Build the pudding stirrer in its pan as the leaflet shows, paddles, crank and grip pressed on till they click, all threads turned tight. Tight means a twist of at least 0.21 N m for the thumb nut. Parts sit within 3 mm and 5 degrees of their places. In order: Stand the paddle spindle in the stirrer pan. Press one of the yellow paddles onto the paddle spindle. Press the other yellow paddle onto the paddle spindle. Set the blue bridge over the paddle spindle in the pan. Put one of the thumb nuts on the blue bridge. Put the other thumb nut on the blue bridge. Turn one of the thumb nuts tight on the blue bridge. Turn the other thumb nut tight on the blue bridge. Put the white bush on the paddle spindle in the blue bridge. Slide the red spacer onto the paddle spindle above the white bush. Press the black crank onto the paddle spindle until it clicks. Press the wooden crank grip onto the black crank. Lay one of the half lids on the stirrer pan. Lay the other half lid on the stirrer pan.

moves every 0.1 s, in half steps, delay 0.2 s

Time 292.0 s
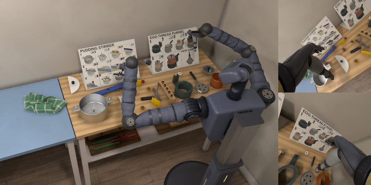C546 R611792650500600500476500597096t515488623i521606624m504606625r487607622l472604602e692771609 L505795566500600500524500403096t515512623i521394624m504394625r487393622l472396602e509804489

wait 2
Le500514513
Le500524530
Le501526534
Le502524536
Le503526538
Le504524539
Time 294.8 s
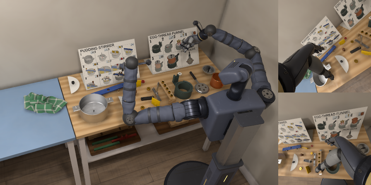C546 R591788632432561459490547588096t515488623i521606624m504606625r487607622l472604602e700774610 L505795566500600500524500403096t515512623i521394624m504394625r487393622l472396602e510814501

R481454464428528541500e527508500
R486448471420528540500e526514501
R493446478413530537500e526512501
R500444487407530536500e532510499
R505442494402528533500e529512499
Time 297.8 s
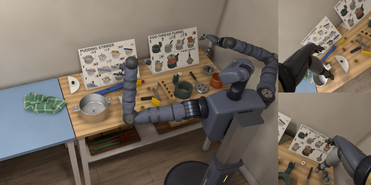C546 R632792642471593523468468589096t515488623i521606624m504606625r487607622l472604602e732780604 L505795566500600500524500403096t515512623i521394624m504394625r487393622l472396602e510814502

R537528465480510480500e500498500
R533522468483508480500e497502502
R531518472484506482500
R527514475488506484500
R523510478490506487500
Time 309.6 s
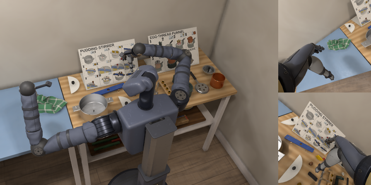C546 R503802602500600500455500589096t515488623i523606624m506606625r489541582l478541586e589778598 L378795509500600500545500411096t515512623i521394624m504394625r487393622l472396602e398814448

Rr500500497l500500494
R504500502t500505501i500491501m500494500r500501496l500501496
R518502507t500512501i500485501m500488500
R534510512i500486500m500488500
R559530519t500513500i500489500m500488500
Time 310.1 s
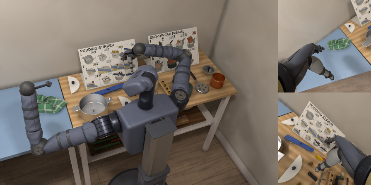C546 R504802602500600500455500589090t515493624i524596626m506601625r490540566l478539560e591778598 L377795509500600500545500411096t515512623i521394624m504394625r487393622l472396602e397814448

R577548523t500513500i500488500m500488500
R585556521t500514500i500487500m500488500
R589556519t500513500i500488500m500488500
R590556513t500511500i500488500m500488500
R589556509t500510500i500488500m500488500
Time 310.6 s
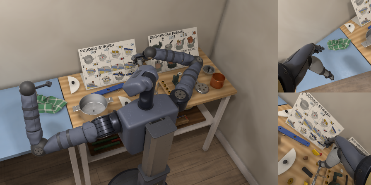C546 R525815608500600500455500589051t515513624i524577625m506582625r490540566l478539559e614788591 L378795510500600500545500411096t515512623i521394624m504394625r487393622l472396602e397814448

R591556505t500509500i500495500m500488500
R591554502t500509500i500496500m500495500
R589550499t500503500m500495500
R576548496t500503500
R549542496t500503499i500497499m500497499
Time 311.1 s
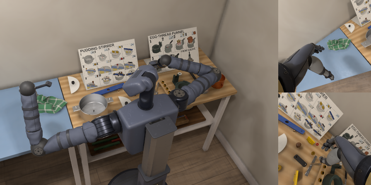C546 R550830609500600500455500589025t515526624i524566626m506568625r490540566l478539559e640792570 L378795510500600500545500411096t515512623i521394624m504394625r487393622l472396602e397814448

R523534498t499500500i500499500m501499500
R507518500t500501500i500501500
Ri500501500
hold
hold
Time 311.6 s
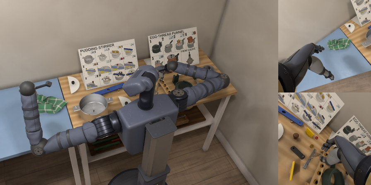C546 R557837608500600500455500589022t515528624i524565625m507565625r490540566l478539559e645792561 L378795510500600500545500411096t515512623i521394624m504394625r487393622l472396602e397814448

R500500500
hold
hold
R501516502
R501532502
R501540502
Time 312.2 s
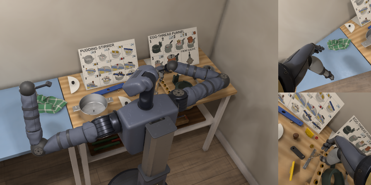C546 R557838608500600500455500589022t515528624i524565625m507565625r490540566l478539559e645792561 L378795509500600500545500411096t515512623i521394624m504394625r487393622l472396602e397814448

R500544500
R500544500
R500542500
R500542500
R500542500
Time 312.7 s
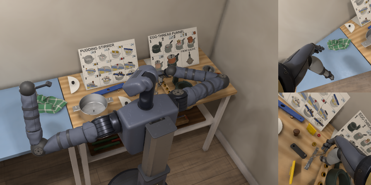C546 R557850609500600500455500589022t515528624i524565625m507565625r490540566l478539559e645793562 L378795509500600500545500411096t515512623i521394624m504394625r487393622l472396602e397814448

R500538500
R499532498
R502518499
hold
hold
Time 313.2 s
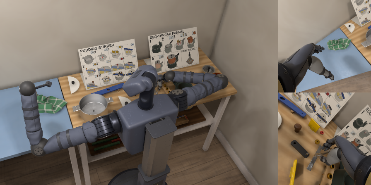C546 R557859609500600500455500589022t515528624i524565625m507565625r490540566l478539559e644795563 L378795510500600500545500411096t515512623i521394624m504394625r487393622l472396602e397814448

Rt500504500i500497500m500495500
Rt500505500i500496500
Rm500494500
Rt500504500i500496500m500494500
Rt500504500i500496500m500494500
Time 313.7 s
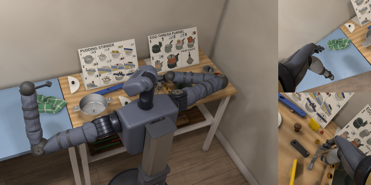C546 R557859609500600500455500589014t515532624i524562625m507560626r490540566l478539559e644795563 L378795509500600500545500411096t515512623i521394624m504394625r487393622l472396602e397814448

Rt500504500i500496500m500494499
Rt500499500i500496500m500494500
R498500501i500496501m499499500
Ri500496500
Ri500494500
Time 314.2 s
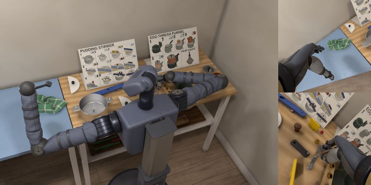C546 R557859609500600500455500589007t515533625i524556626m507554626r490540566l478539559e644795563 L378795509500600500545500411096t515512623i521394624m504394625r487393622l472396602e397814448

Rt500506499i499498499m500496499
Rt500507499r500500497l501500498
Rm500495498
Rt501507498i499498499r500500497l501500497
Rt501507498m500495498r500500497
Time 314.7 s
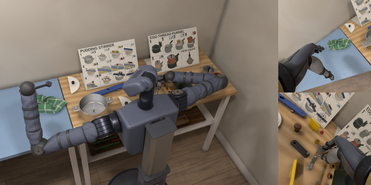C546 R557859609500600500455500589005t515534625i523554625m506553626r490540564l479539558e644795563 L378795509500600500545500411096t515512623i521394624m504394625r487393622l472396602e397814448

Rr500500497l500500498
Rr500500497l500500498
R500496500l500500498
R500480500
R494458499r500501498l500501498
R466446498500490500500t500508497i500496498m499495497
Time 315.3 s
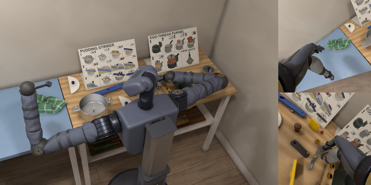C546 R557859609500600500455500589004t515534625i523554626m507553626r490540560l479539554e644794563 L378795510500600500545500411096t515512623i521394624m504394625r487393622l472396602e397814448

R434444494500478500500t499509497e466506548
R408456494500470500500t499510497i499496498m499494497r499501499l500501499e447506567
R397470492500466500500r499501499l500501499
R393478487500464500500t500510497
R394478481500462500500r500501499l500501499
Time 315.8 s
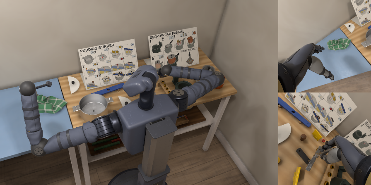C546 R541846607500600500440500580003t515535624i524554625m506551625r490541558l478541552e634796576 L378795509500600500545500411096t515512623i521394624m504394625r487393622l472396602e398814448

R395476479500462500500
R397476475501462502500e418496554
R397476472500462503500
R399476468498460501500
R400474462500460500500
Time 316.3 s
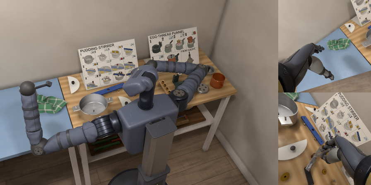C546 R511840602500600500415500553003t515535624i523554625m506551625r490542557l478542551e610797592 L378795510500600500545500411096t515512623i521394624m504394625r487393622l472396602e397814448

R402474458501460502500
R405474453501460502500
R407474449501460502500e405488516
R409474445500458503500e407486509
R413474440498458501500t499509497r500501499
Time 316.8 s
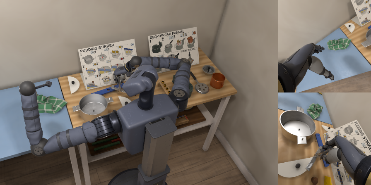C546 R484834591501600500401501517003t515535624i523554625m506551625r490542557l478542551e584795600 L378795510500600500545500411096t515512623i521394624m504394625r487393622l472396602e397814448

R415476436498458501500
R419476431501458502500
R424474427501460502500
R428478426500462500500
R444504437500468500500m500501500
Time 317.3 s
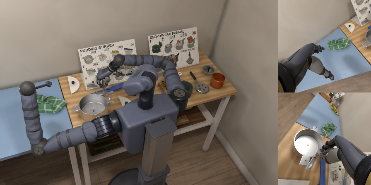C546 R460827573500600500403500476001t514536624i524556625m506548624r490543556l478542551e556793598 L378795510500600500545500411096t515512623i521394624m504394625r487393622l472396602e398814448

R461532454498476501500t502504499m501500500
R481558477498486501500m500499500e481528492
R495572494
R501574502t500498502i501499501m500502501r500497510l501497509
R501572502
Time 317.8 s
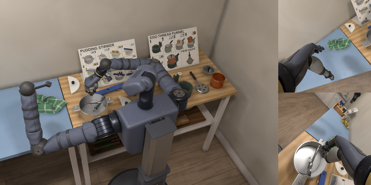C546 R448835560501600500411500454000t516542622i523552624m506548624r490543556l478542551e544799594 L378795509500600500545500411096t515512623i521394624m504394625r487393622l472396602e397814448

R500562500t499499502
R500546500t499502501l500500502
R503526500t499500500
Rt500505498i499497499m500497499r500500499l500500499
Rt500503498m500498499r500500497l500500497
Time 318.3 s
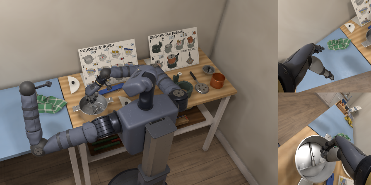C546 R448851560500600500411500454000t515541625i524551625m506550625r490540566l479539560e545807593 L378795509500600500545500411096t515512623i521394624m504394625r487393622l472396602e397814448

Rt500503499l501500497
R500500500t500501500i500501501
Rt499490503i501514504m499494493
Rt500476504i500530504m498488475r500500501l500500501
Rt498458501i494544500m499491460r500500502
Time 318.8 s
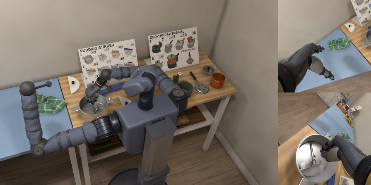C546 R448851561500600500411500454000t516541624i524552626m506549625r490540563l479539557e545808593 L378795509500600500545500411096t515512623i521394624m504394625r487393622l472396602e397814448

Rt501462498i493535497m501500460l500500502
Rt500471496i494523496m501504478r500500502l500500502
Rt500484496i495513496m501503492
Rm500502497
Rt500496499
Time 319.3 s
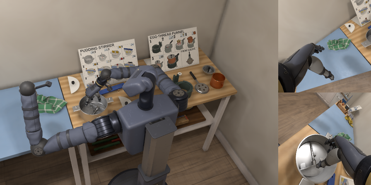C546 R448852561500600500411500454062t515494625i518600626m506542577r490540565l479539559e545808593 L378795509500600500545500411096t515512623i521394624m504394625r487393622l472396602e397814448

hold
hold
R502500499500502500500t500512502i500492502
R500500497500504500500t500513502i500489502
R499500498500506500500t500514501i500488501
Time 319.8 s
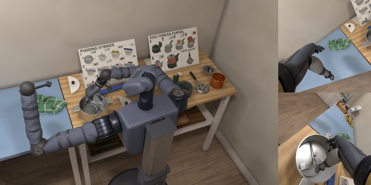C546 R448852561500600500411500455071t515488623i515605624m506543575r490540566l479539560e545808593 L378795509500600500545500411096t515512623i521394624m504394625r487393622l472396602e397814448

R500500497500506500500i500489495
R500500497500506500500i500490491
R500500497500506500500i501487483
R500500497500506500500t500499497i501489486
R502500499500506500500t500504493i501490491
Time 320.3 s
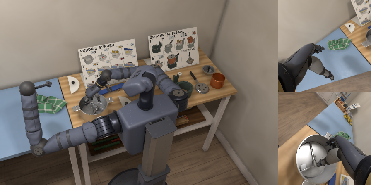C546 R448852560500600499409500460044t515505626i515585619m506543575r490540566l479539560e545807594 L378795509500600500545500411096t515512623i521394624m504394625r487393622l472396602e397814448

R502500499500504500500t501510486i501491498
R500500497500504500500t501511484i501495500
R499502498500506500500t501510487i501495500
R500502497500506500500t500509494
R500500497500506500500t501510498
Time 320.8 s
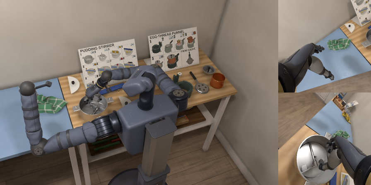C546 R448852559500600500407500464027t516515610i517570608m506543575r490540566l479539560e546807594 L378795509500600500545500411096t515512623i521394624m504394625r487393622l472396602e397814448

R499500498500506500500t500501499i500498499m500500499
R500500497500506500500t500501499i500496499m501500497r500501498l500500498
R500500497500506500500t500502500i500499500m501500500r500500501l501500500
R500500497500506500500t501502501m500500501r500500501
R500500497500504500500t501504501l500500501
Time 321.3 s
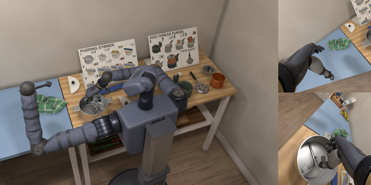C546 R448852559500600499405500470017t517522606i518566607m506543573r490540565l479539559e546807594 L378795509500600500545500411096t515512623i521394624m504394625r487393622l472396602e397814448

R500500497500504500500t500501500i500499500m500501500
R499500498500506500500t500502499i500501500
R499500498500506500500
R500500497500506500500t500501500
R500500497500506500500
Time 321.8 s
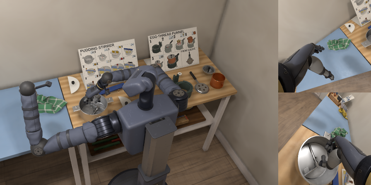C546 R448852558500600499403500475014t517526606i518566607m506544574r490540566l479539560e545807594 L378795509500600500545500411096t515512623i521394624m504394625r487393622l472396602e397814448

R500500497500506500500
R500500497500506500500
R502500499502504499500
R502500499502504499500
R500500497500506500500
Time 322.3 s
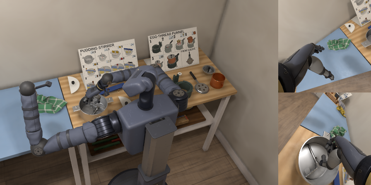C546 R448852557500600499402500480014t517527606i518567607m507544574r490540566l479539560e545807594 L378795509500600500545500411096t515512623i521394624m504394625r487393622l472396602e397814448

R500500497500506500500
R500500497500506500500
R499500498501506502500
R500502497500506500500
R500502497500506500500
